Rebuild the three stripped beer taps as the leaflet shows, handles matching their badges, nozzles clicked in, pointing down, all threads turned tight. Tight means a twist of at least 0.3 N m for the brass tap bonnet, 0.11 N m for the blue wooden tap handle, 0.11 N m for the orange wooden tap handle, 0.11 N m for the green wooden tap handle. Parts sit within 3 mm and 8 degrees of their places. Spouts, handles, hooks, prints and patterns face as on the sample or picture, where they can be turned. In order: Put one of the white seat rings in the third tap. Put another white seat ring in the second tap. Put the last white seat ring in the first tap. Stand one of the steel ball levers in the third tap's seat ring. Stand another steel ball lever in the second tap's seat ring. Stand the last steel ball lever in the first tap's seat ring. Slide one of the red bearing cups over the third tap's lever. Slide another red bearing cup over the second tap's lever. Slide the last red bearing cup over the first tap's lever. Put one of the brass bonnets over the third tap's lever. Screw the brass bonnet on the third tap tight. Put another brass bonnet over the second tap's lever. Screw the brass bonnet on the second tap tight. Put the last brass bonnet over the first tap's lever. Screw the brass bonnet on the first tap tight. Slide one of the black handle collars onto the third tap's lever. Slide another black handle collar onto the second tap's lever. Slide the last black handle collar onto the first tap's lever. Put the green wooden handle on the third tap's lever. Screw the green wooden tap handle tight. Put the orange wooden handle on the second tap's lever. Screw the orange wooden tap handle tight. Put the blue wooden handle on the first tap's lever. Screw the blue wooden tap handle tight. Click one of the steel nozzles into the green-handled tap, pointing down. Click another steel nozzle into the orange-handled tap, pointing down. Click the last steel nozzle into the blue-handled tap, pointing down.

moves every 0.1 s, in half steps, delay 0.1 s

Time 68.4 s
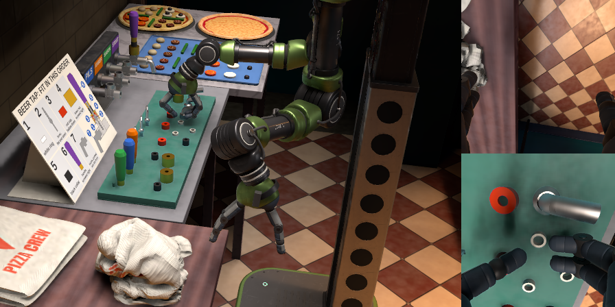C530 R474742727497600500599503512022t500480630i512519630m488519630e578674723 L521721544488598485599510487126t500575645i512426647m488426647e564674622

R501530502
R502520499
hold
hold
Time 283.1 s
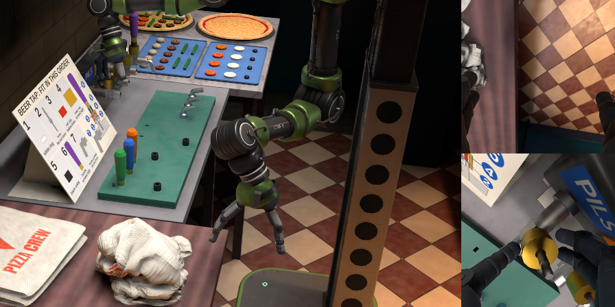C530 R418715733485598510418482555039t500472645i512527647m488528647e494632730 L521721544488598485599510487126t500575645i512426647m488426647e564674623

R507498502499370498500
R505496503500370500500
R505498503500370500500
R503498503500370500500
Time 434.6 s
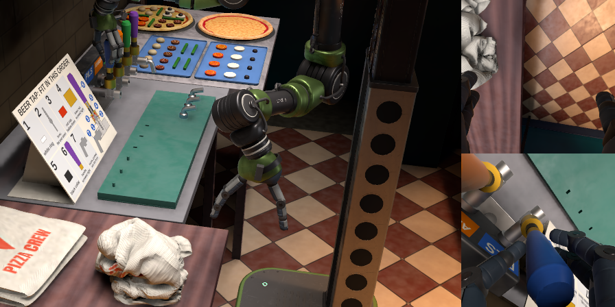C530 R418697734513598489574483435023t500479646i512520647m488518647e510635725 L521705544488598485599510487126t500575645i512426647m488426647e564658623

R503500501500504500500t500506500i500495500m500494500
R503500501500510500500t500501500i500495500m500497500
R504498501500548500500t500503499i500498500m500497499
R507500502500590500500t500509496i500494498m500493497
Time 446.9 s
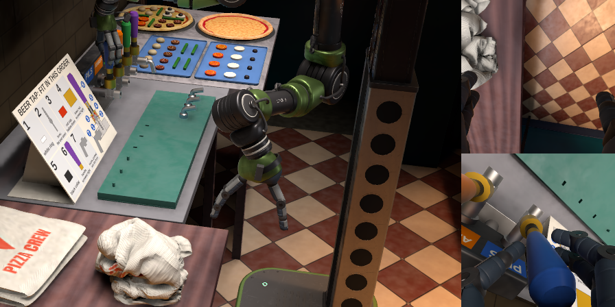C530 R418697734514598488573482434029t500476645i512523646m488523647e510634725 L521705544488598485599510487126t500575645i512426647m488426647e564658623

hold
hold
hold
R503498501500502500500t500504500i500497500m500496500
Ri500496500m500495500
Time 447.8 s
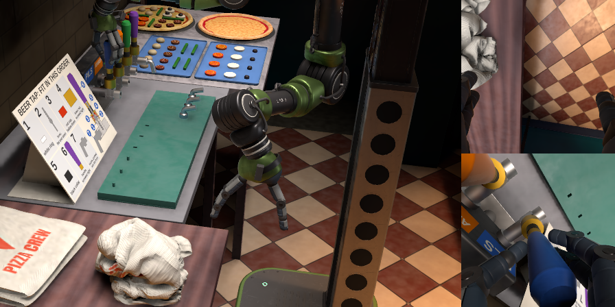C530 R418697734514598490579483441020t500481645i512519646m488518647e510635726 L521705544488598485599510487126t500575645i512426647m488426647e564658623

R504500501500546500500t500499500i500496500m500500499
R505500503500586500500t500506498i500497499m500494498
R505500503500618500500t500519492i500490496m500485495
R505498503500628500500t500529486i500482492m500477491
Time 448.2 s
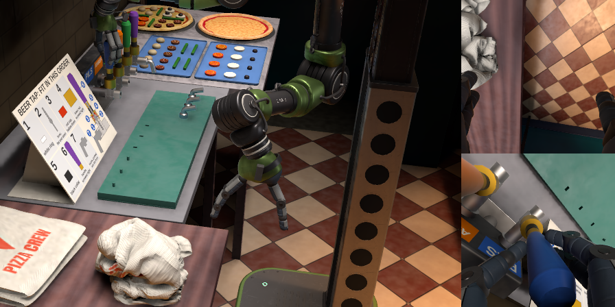C530 R418697734510598486557482420018t500481645i512515646m488517646e508633725 L521705544488598485599510487126t500575645i512426647m488426647e564658623

R505498503500632500500t500528486i500482492m500477490
R507496502502632499500t500528485i500480491m500474489
R506496500502632499500m500474488
R506496500502632499500
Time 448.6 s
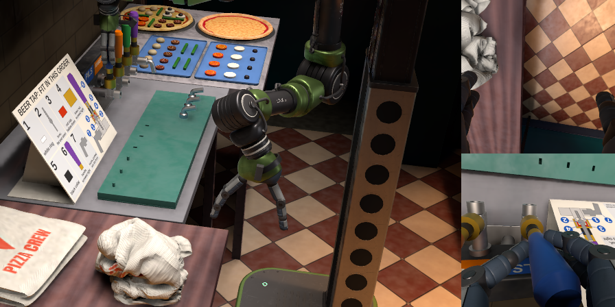C530 R418698734497598482483482403014t500484644i512514646m488517646e502627725 L521705544488598485599510487126t500575645i512426647m488426647e564658623

R506496498500632500500
R506496498500632500500
R506498498500632500500
R506496498500632500500
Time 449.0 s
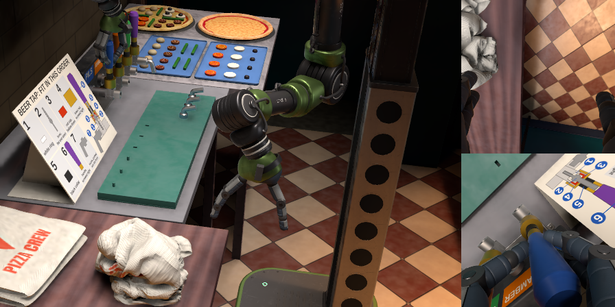C530 R418697733485598490420482443014t500484644i512514646m488517646e497620726 L521705544488598485599510487126t500575645i512426647m488426647e564658623

R506496498500632500500
R506496498499632498500
R504496499499632498500
R502496499498632501500
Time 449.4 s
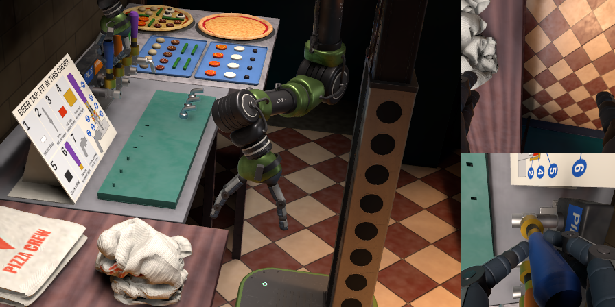C530 R418697733483598503403482517014t500484644i512514646m488517646e495617729 L521705544488598485599510487126t500575645i512426647m488426647e564658623

R502498499498632501500
R502498499498632501500
R502498499500632500500
R502498499500630500500
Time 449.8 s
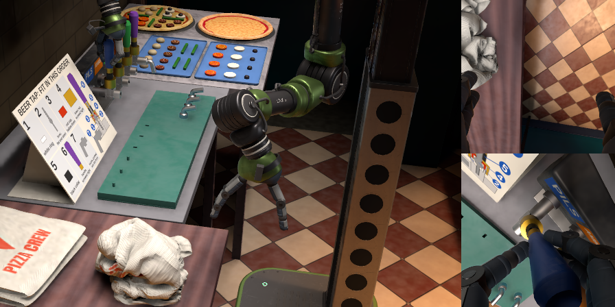C530 R418697733490598514444482581014t500484644i512514646m488517646e499623731 L521705544488598485599510487126t500575645i512426647m488426647e564658623

R502496499500618500500
R500496500498604501500
R500498500499594503500
R501496502501584502500
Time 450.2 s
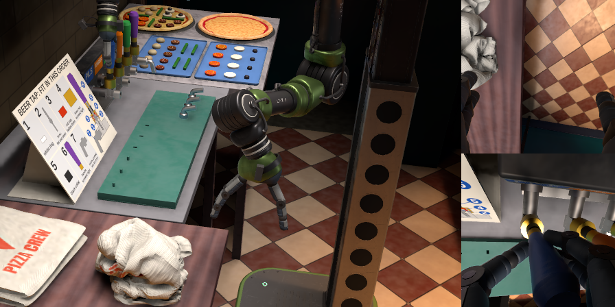C530 R418697733502598517508483598014t500484644i512514645m488517646e505629731 L521705544488598485599510487126t500575645i512426647m488426647e564658623

R503496501501558502500
R503496501500530500500t500527486m500473487
hold
hold
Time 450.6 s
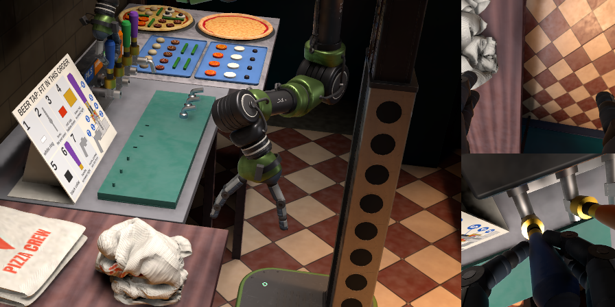C530 R418697733507599516539483591013t500485644i512512645m488517647e507631730 L521705544488598485599510487126t500575645i512426647m488426647e564658623

hold
R503498501502484499500t500514494i500492496m500485494
R501498502502470499500t500501500i500500501m500499500
R501496502502470499500t500499500i500502500m500501500
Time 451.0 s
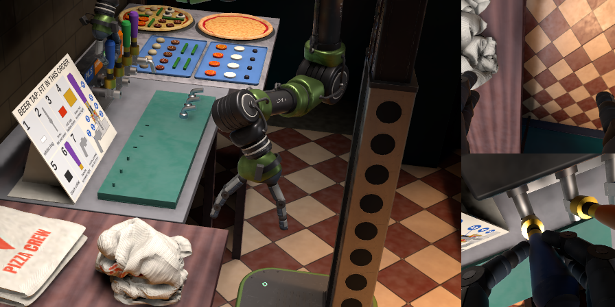C530 R417697733506598516532483593014t500484644i512513645m488518647e506630731 L521705544488598485599510487126t500575645i512426647m488426647e564658623

Rt500497500i500503500m500502500
Rt500497499i500503499m500503499
Rt500497500i500503500
Rt500497500i500503500m500503500
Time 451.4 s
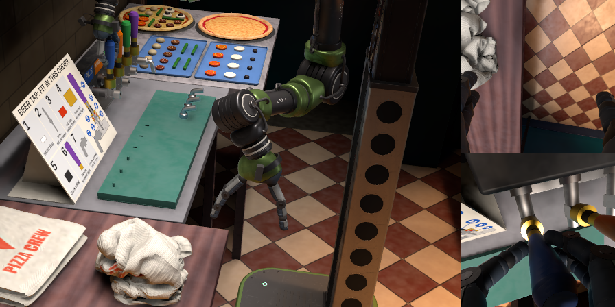C530 R417697733505598517525482595021t500480644i512516645m488521647e505629731 L521705544488598485599510487126t500575645i512426647m488426647e564658623

Rt500498501i500504501m500502500
Rt500498501i500505501
Rt500498501
R503498501i500503501
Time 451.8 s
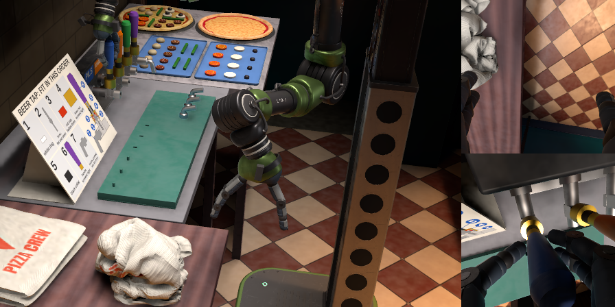C530 R417697733505598517525482595027t500477645i512521646m488523647e505629731 L521705544488598485599510487126t500575645i512426647m488426647e564658623

R504496501t500495501i500506501m500503500
R511488501t500490501i500510501m500508500
R522478497t500491500i500509500
R542458495
R561442493
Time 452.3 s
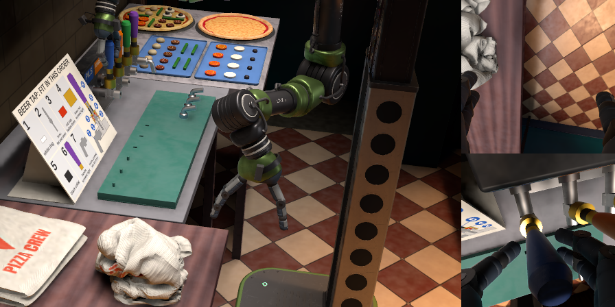C530 R419695733504598517525482595044t500469646i512529647m488530647e508633730 L521705544488598485599510487126t500575645i512426647m488426647e564658623

R567432499498500501500
R563432511
R547434539496502501500
R531438570496504499500
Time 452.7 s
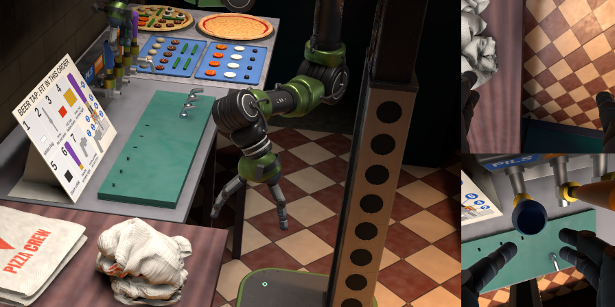C530 R429684733504599517525483595046t500468645i512531647m488531647e517640731 L521705544488598485599510487126t500575645i512426647m488426647e564658623

R514446601494504500500
R501454618494504500500
R489468628492504502500
R482478632492504502500
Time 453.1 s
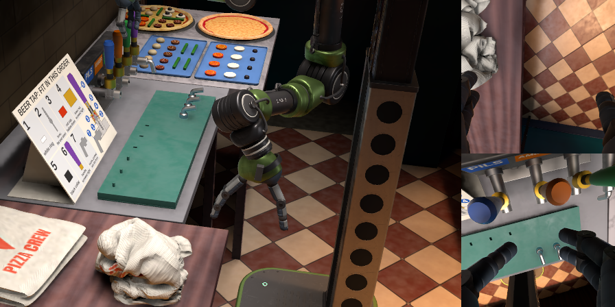C530 R431675750503599513528487595046t500468645i512531647m488531647e515637739 L521705544488598485599510487126t500575645i512426647m488426647e564658622

R478496631492504502500
R476510626494504502500
R477528604494504502500
R482544580
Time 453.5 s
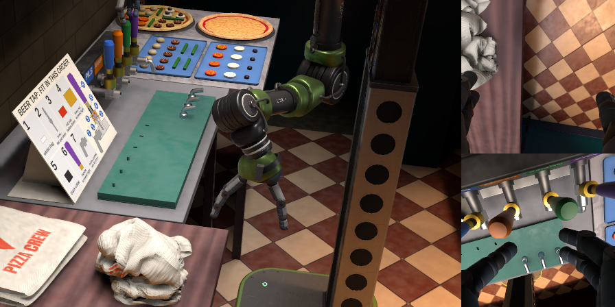C530 R427675772503600508530492595046t500468645i512531647m488531647e509628751 L521705545488598485599510487126t500575645i512426647m488426647e564658623

R490564547
R495578525501502502500
R500582506
R502578499
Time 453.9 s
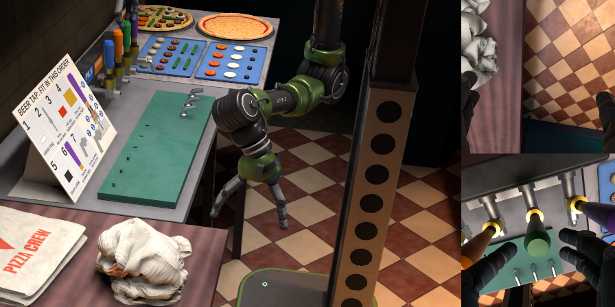C530 R425686780502600506531493595046t500468645i512531647m488531647e507623756 L521705545488598485599510487126t500575645i512426647m488426647e564658623

R503560497
R502542499
R502520499
hold
